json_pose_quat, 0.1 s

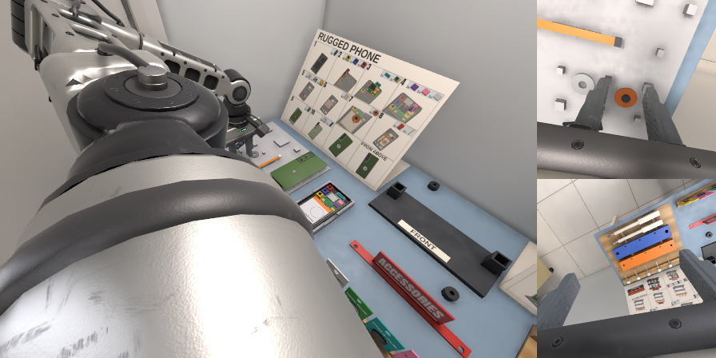R 273 -296 521, 0 0 -100, 0 100 0, 110. L 198 553 43, 0 0 -100, -98 -21 0, 38. Base. Head 66 49. Camera 71 71 507, 26 60 -76, 92 -40 0
{"right": {"position": [0.273, -0.296, 0.521], "rotation": [0.000, 0.000, 1.000, 0.000], "gripper": 0.110}, "left": {"position": [0.198, 0.553, 0.043], "rotation": [0.000, -0.778, 0.628, -0.002], "gripper": 0.038}, "base": [0.000, 0.000, 0.000], "head": [1.158, 0.857]}

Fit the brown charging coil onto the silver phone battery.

{"left": {"position": [0.189, 0.573, 0.033], "rotation": [0.002, -0.778, 0.628, -0.001]}, "head": [1.156, 0.856]}
